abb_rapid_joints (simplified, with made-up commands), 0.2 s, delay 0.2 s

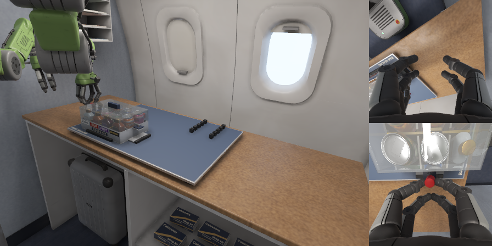R joints -52 37 32 30 138 122 9, 436 259 114, 0 0 -100, -100 -1 0, 14, tips 18 -16 146, 18 14 146, -18 6 146, -18 -4 146. L joints 48 -32 88 61 126 153 -47, 361 444 171, 15 -9 -98, 50 87 0, 49, tips 19 32 146, 18 -33 146, -18 -33 146, -18 33 146. Torso joints 754. Base. Camera -151 -629 435, 79 48 -38, 54 -84 5
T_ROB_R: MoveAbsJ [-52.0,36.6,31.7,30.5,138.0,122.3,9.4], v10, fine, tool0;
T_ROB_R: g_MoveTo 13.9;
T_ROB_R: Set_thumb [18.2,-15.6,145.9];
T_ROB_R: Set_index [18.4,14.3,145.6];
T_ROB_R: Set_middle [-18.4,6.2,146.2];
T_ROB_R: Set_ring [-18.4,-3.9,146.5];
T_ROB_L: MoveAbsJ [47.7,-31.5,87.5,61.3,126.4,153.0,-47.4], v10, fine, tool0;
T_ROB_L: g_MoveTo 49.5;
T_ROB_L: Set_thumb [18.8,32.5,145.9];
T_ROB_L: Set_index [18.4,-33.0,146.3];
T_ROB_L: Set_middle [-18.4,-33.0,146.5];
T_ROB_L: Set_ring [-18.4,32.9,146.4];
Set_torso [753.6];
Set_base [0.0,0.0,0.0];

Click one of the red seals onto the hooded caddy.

T_ROB_R: MoveAbsJ [-51.5,34.9,32.6,31.4,137.8,122.4,8.8], v40, fine, tool0;
T_ROB_R: g_MoveTo 0.0;
T_ROB_R: Set_thumb [18.2,-0.9,139.5];
T_ROB_R: Set_index [18.4,-5.7,137.2];
T_ROB_R: Set_middle [-18.4,-16.9,133.8];
T_ROB_R: Set_ring [-18.4,19.2,132.9];
T_ROB_L: g_MoveTo 49.7;
T_ROB_L: Set_thumb [18.8,32.9,145.9];
T_ROB_L: Set_index [18.4,-32.7,146.3];
T_ROB_L: Set_middle [-18.4,-33.1,146.4];
T_ROB_L: Set_ring [-18.4,32.5,146.3];
Set_base [0.2,0.0,0.0];
